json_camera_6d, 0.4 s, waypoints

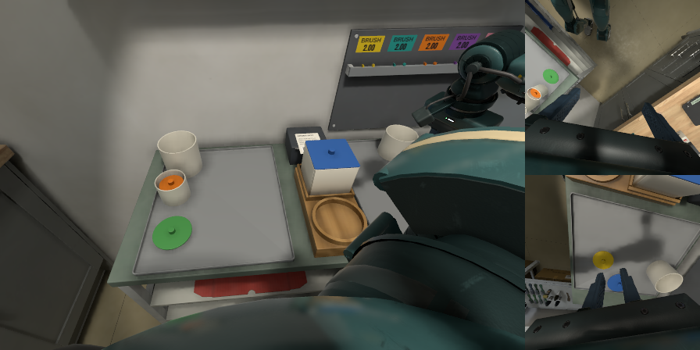R 377 -45 508, 17 62 77, -49 -62 61, 27. L -408 93 50, 0 71 71, -76 46 -46, 110. Base. Head -40 45. Camera 1373, 0 -71 -71
{"right": {"position": [0.377, -0.045, 0.508], "rotation": [-0.857, 0.478, -0.192, -0.485, -0.623, 0.613], "gripper": 0.027}, "left": {"position": [-0.408, 0.093, 0.050], "rotation": [0.646, 0.541, -0.538, -0.763, 0.458, -0.456], "gripper": 0.110}, "base": [0.000, 0.000, 0.000], "head": [-0.702, 0.787]}

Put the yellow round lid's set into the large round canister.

{"right": {"position": [0.446, -0.002, 0.545], "rotation": [-0.851, 0.498, -0.168, -0.485, -0.622, 0.615], "gripper": 0.027}, "left": {"position": [-0.408, 0.093, 0.050], "rotation": [0.646, 0.541, -0.538, -0.763, 0.458, -0.456], "gripper": 0.110}, "base": [0.000, 0.000, 0.000], "head": [-0.702, 0.787]}
